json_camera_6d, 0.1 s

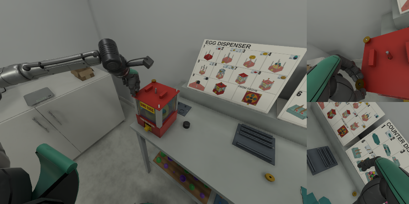R 580 86 202, 4 76 64, 16 -64 75, 96, tips 15 -12 123, 24 106 124, 6 106 126, -10 41 66, -22 39 60. L -85 -47 502, 3 76 65, -11 65 -75, 20, tips 15 -29 124, 24 -63 125, 6 -65 126, -10 -40 65, -21 -39 59. Base. Head 25 34. Camera 1312, -5 -76 -65
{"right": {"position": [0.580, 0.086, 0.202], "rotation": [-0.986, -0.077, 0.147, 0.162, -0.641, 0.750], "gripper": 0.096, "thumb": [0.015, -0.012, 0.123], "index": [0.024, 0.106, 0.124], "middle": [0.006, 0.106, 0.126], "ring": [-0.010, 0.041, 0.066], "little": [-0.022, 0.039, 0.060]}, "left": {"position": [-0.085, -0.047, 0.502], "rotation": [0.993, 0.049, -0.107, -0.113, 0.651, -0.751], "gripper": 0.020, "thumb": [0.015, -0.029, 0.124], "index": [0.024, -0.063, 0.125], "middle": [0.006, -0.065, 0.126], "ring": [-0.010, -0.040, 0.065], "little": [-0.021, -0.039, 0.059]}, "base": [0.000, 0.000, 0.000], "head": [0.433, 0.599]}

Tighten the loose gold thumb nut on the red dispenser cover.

{"right": {"position": [0.580, 0.086, 0.202], "rotation": [-0.986, -0.076, 0.148, 0.162, -0.641, 0.750], "gripper": 0.096, "thumb": [0.015, -0.012, 0.123], "index": [0.024, 0.106, 0.124], "middle": [0.006, 0.106, 0.126], "ring": [-0.010, 0.041, 0.065], "little": [-0.021, 0.039, 0.060]}, "left": {"position": [-0.085, -0.047, 0.501], "rotation": [0.906, 0.260, -0.334, -0.422, 0.604, -0.676], "gripper": 0.003, "thumb": [0.016, -0.042, 0.120], "index": [0.023, -0.058, 0.124], "middle": [0.006, -0.059, 0.123], "ring": [-0.010, -0.040, 0.063], "little": [-0.020, -0.039, 0.057]}, "base": [0.000, 0.000, 0.001], "head": [0.431, 0.599]}
